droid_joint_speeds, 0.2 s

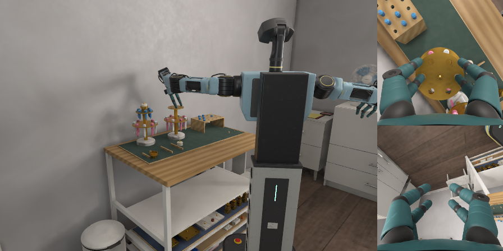R joints -44 78 54 74 -82 82 37, 401 -625 216, 37 18 -91, -45 90 0, 34, tips 18 -25 131, 19 25 131, -19 25 131, -19 -25 131. L joints 85 73 -76 55 107 -99 -5, 470 530 247, 7 -38 -92, -98 -18 0, 64, tips 18 40 131, 19 -40 131, -19 -40 131, -19 39 131. Torso joints 735. Base. Camera -1276 296 606, 96 9 -28, 9 -100 0

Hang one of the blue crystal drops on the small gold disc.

[0.00, 0.00, 0.00, 0.00, 0.00, 0.00, 0.00, 0.70, 0.000, 0.000, 0.000, 0.000, 0.000, 0.000, 0.000, 0.000, 0.000, 0.000, 0.000, 0.000, 0.13, -0.04, 0.06, 0.08, -0.08, -0.08, 0.29, 0.54, 0.000, -0.046, 0.000, 0.000, 0.047, 0.000, 0.000, 0.045, 0.001, 0.000, -0.047, 0.001, 0.000, 0.000, 0.000, 0.00]
